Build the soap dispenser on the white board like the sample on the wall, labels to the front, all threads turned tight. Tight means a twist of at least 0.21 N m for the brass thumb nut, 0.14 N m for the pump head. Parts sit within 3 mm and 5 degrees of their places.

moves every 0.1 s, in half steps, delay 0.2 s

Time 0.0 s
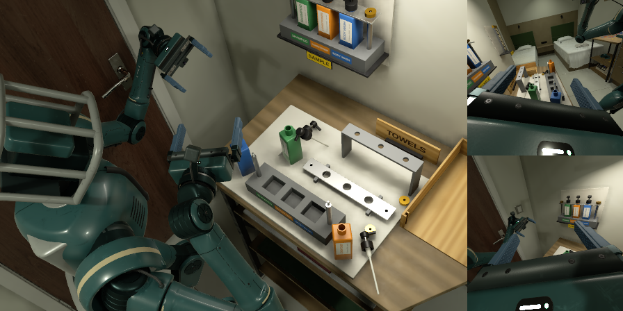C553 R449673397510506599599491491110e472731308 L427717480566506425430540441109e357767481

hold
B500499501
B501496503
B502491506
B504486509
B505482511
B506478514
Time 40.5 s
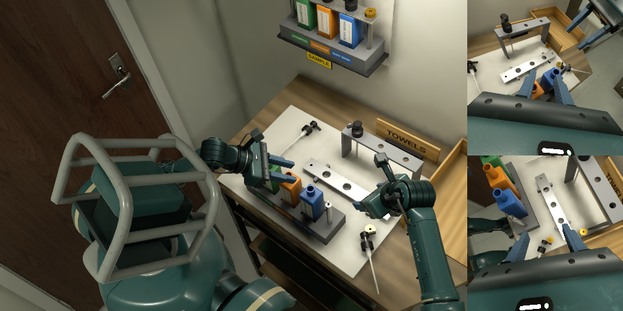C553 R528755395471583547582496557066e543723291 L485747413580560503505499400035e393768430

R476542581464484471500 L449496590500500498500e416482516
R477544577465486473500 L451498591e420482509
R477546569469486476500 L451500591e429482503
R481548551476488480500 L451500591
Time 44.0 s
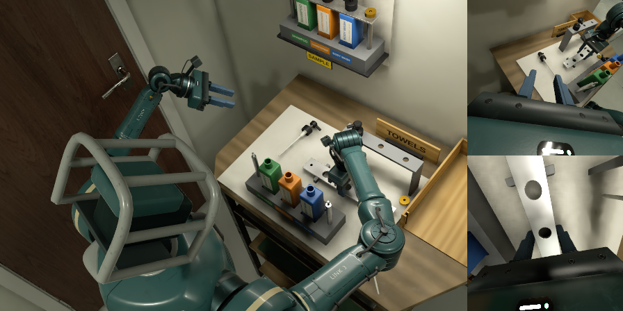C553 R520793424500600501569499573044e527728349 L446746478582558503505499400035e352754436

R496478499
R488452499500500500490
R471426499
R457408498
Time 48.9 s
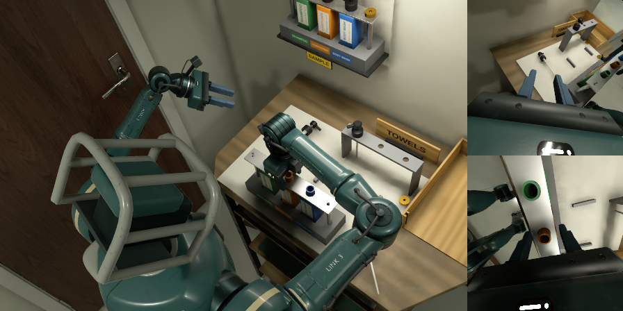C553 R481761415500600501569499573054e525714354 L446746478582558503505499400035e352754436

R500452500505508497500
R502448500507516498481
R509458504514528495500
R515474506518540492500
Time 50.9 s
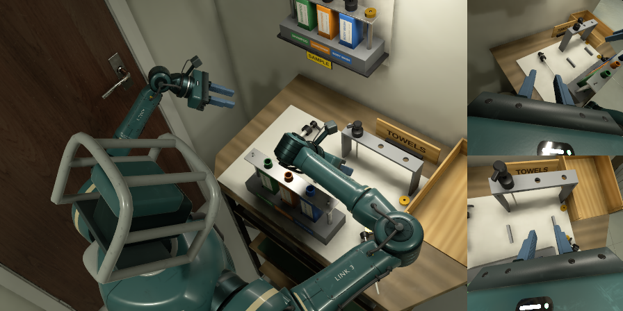C553 R518756415556580522564475427035e533711344 L446746478582558503505499400035e352754436

R566548491521552491500e497510503
R568550492523552491500e494524507
R568558490521550491500e492536508
R568562490521548491500e491524510
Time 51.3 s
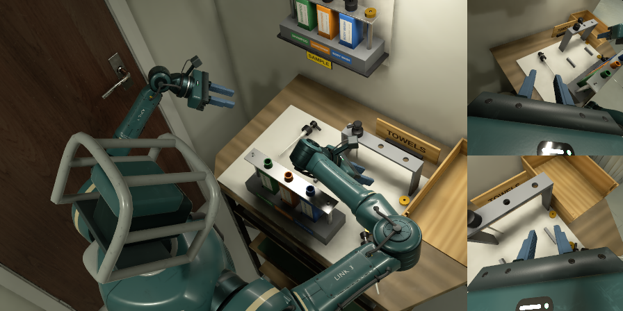C553 R533765413568573510529486405035e533714343 L446746478582558503505499400035e352754436

R562560492518542492500e488524514
R553556494514532493500e490526508
R536546494509518496500
R524532496505510497500
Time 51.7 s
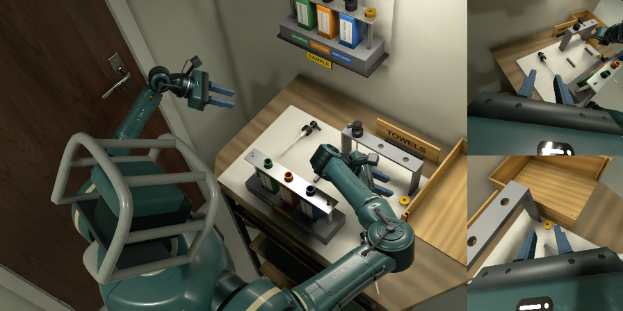C553 R547779412573568495495499400035e531721345 L446746478582558503505499400035e352754436

R513518499
R506510501
R502504500
R500502500
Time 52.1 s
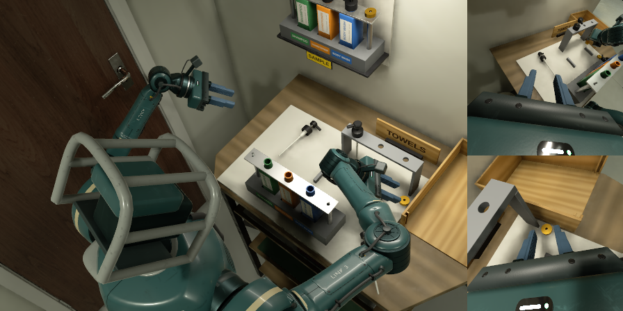C553 R552785411573567492488502401035e530725346 L446746478582558503505499400035e352754436

hold
R500500500
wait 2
Re499490504
Re501474506
Re496458516
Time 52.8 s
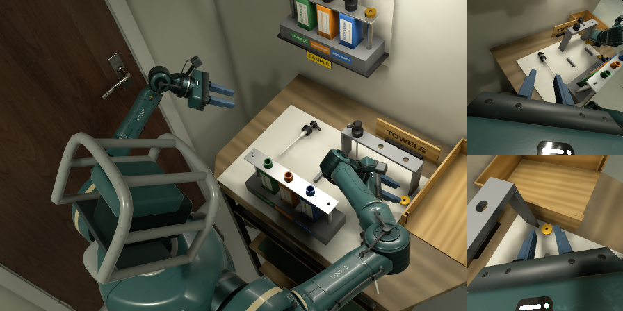C553 R552785411573567493488502401035e530725346 L446746478582558503505499400035e352754436

Re494456515
R502498500e492456517
Re489458518
Re491468512
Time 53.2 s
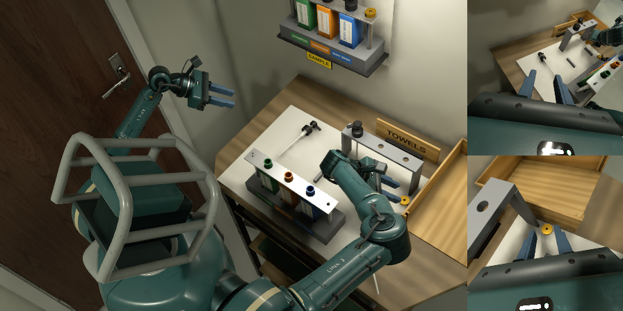C553 R552785411574567493488502401035e529718349 L446746478582558503505499400035e352754436

R500498500
hold
hold
hold
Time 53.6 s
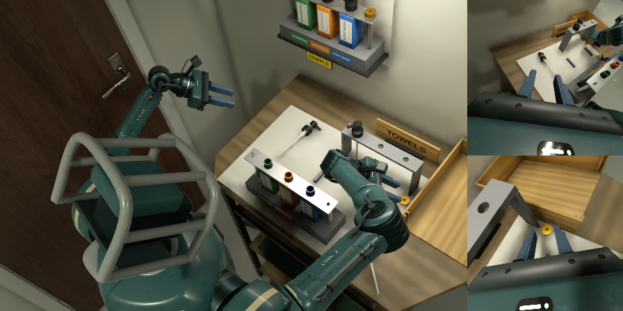C553 R552785411573567493488502401035e527712352 L446746478582558503505499400035e352754436

R506512499502500500500
R513524499
R519538497
R521542497
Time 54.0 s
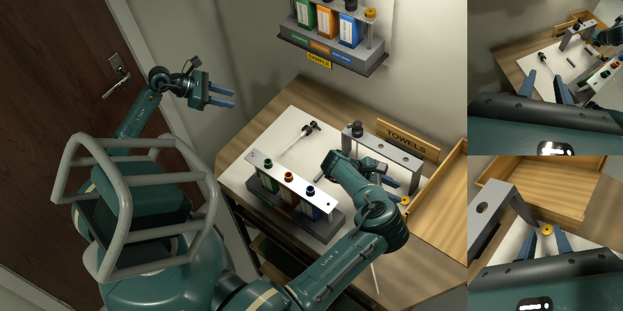C553 R552786411573568493488502401035e528712351 L446746478582558503505499400035e352754436

R517532498
R511518498
hold
R502502500
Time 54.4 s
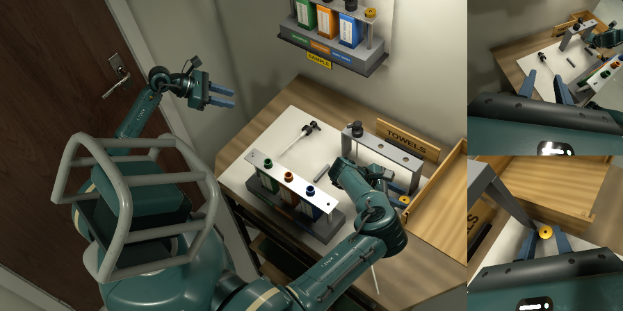C553 R556794410573568493488502401035e527717351 L446746478582558503505499400035e352754436

hold
hold
R500500500500500500485
hold
hold
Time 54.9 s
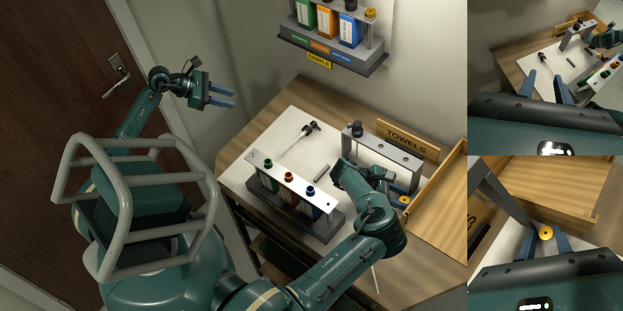C553 R557795410573568493488502401035e527718351 L446746478582558503505499400035e352754436

hold
R498498500
R494492499
R490480500500500500490
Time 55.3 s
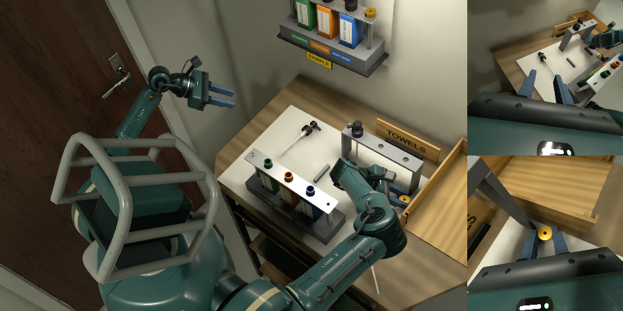C553 R557795410573568493488502401027e527718351 L446746478582558503505499400035e352754436

R474458498500498500500e504464499
R456436495500496500500
R443422488500494500500
R436416484500494500500
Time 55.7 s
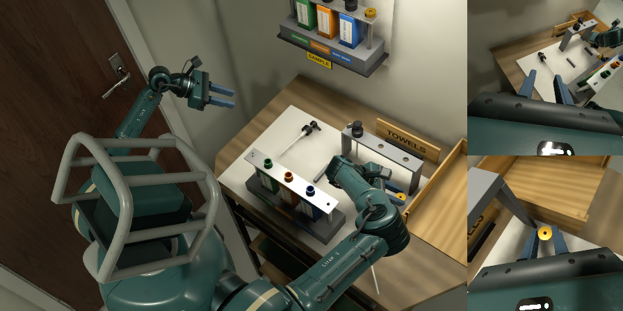C553 R553789410573568494490503401027e528714351 L446746478582558503505499400035e352754436

R434414482498494500500
R432416481498492500500
R429418479500490500500
R426422474500486500500
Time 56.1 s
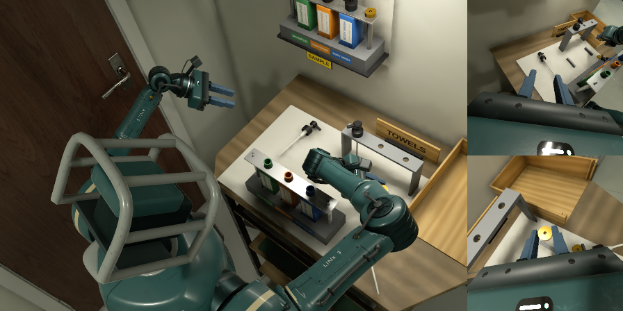C553 R539770407574567498495502400027e530702348 L446746478582558503505499400035e353754436

R424428467500482500500e496446485
R420436464500478500500e494448484
R420448466500474500500e484442490
R421460470500472500500e476440496
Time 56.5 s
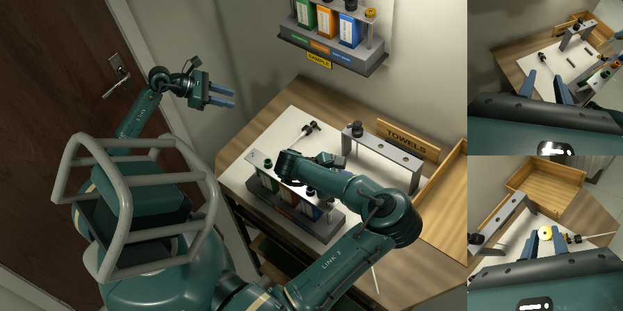C553 R523754400574567508508503400027e529691345 L446746478582558503505499400035e352754436

R433482478498478500500e477462509
R448504485498484500500
R471518493500492502500
R488520497
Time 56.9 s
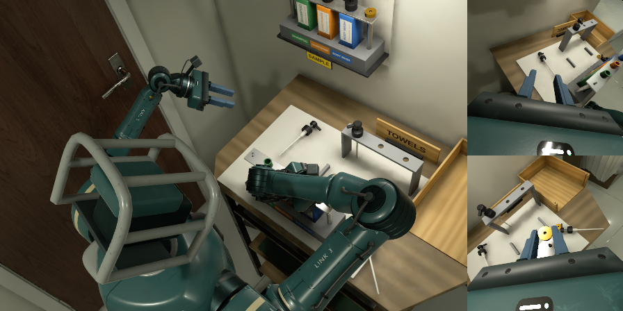C553 R508748394572567521525503403027e525680344 L446746478582558503505499400035e352754436

R498516500
R500510500500498500500
hold
hold
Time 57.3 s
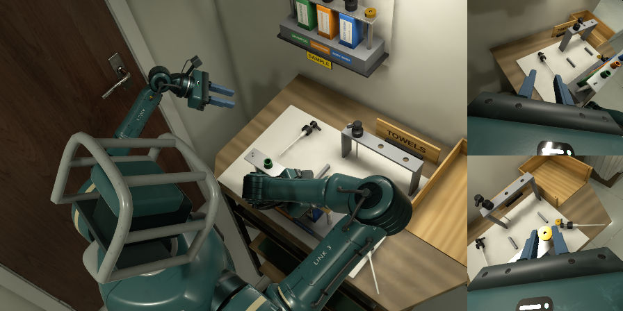C553 R505751393571567522528503404027e524682347 L446746478582558503505499400035e352754436

hold
R500502500
R500506500
R500510500498500500500
R500510500
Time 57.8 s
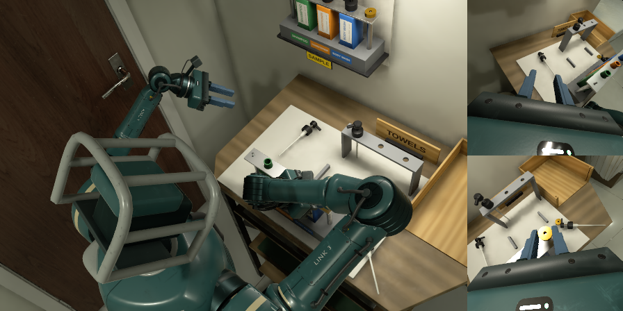C553 R505752393570567523528503404027e525682347 L446746478582558503505499400035e352754436

R500510500
R500510500
R500508500
R500506500
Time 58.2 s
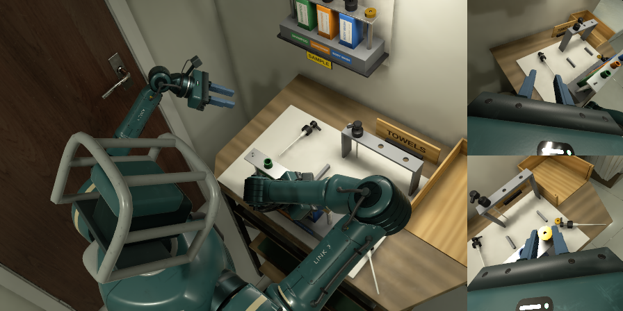C553 R505754393571567522528502404027e524683348 L446746478582558503505499400035e352754436

hold
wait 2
R500502500
R500506500
R500506500
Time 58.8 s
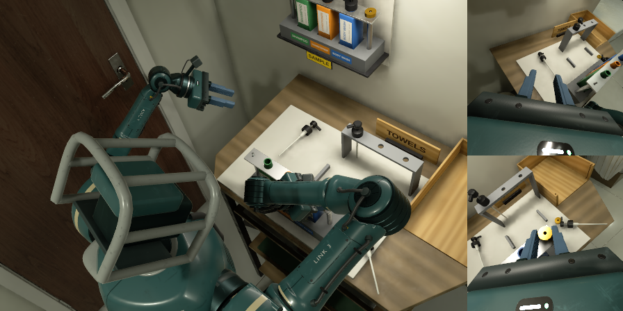C553 R505755393571567522529502404027e524684348 L446746478582558503505499400035e352754436

R500504498498502500511
hold
R500500500500500500500
hold
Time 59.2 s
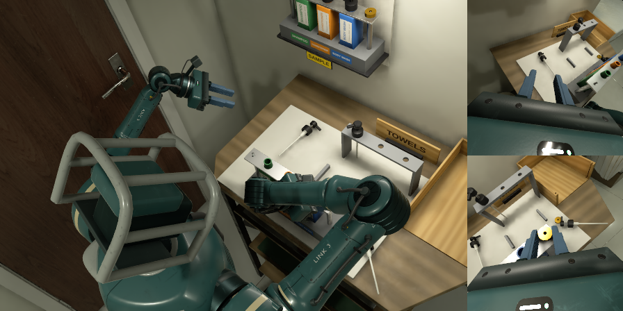C553 R505756393571567522528502404030e524685349 L446746478582558503505499400035e352754436

hold
hold
R496490499
R495478497498498501500
R495470495490488506500
